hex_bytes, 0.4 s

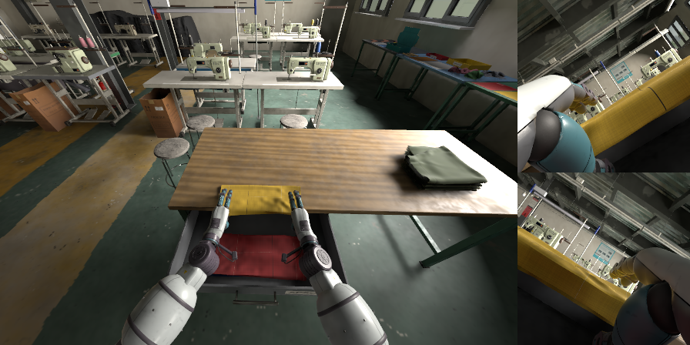R 160 708 433, -3 72 69, -2 -70 72, 92, tips 18 43 152, 33 152 142, 6 158 149. L -149 707 444, 5 71 70, -5 71 -71, 92, tips 18 -42 153, 33 -153 142, 6 -158 148. Base. Head 0 45. Camera 1472, 0 71 71, 100 0 0

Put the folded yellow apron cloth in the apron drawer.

7FF84A7837C07FB7FD3808008008008008008008008008008007B97838387FB802393800800800800800800800800800800800800800800
